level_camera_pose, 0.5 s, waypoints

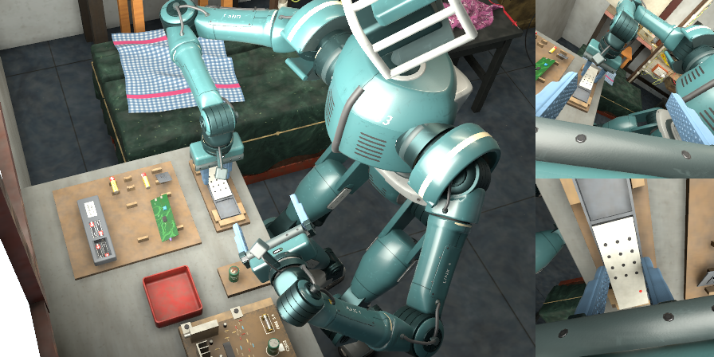R -30 1327 994, -2 100 5, -93 1 -37, 40. L 74 1111 742, -25 20 95, 86 -40 31, 110. Base. Camera 1358, 5 80 60, 100 -7 0
R492832499498600505407501463040 L518778435475520595586460531110 B500500500

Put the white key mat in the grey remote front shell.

R492832499498600505407500463055
